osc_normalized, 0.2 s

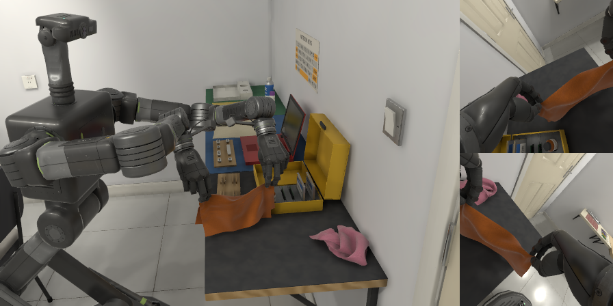R 410 -44 149, 3 2 -100, 59 -81 0, 0, tips 17 45 121, 24 56 125, 6 55 124, -11 43 56, -22 42 51. L 587 54 150, -4 -2 -100, -48 88 0, 0, tips 16 -47 121, 23 -57 125, 5 -55 124, -10 -43 56, -22 -41 51. Base. Camera 677 -969 713, -18 89 -41, 98 17 -5

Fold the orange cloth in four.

[-0.064, 0.160, -0.035, -0.009, 0.007, -0.261, 1.00, 0.000, 0.000, 0.000, 0.000, 0.000, 0.000, 0.000, 0.000, 0.000, 0.000, 0.000, 0.000, 0.000, 0.000, 0.000, 0.040, -0.021, -0.033, -0.007, -0.011, -0.255, 1.00, 0.000, 0.000, 0.000, 0.000, 0.000, 0.000, 0.000, 0.000, 0.000, 0.000, 0.000, 0.000, 0.000, 0.000, 0.000, 0.000, 0.000, 0.000]
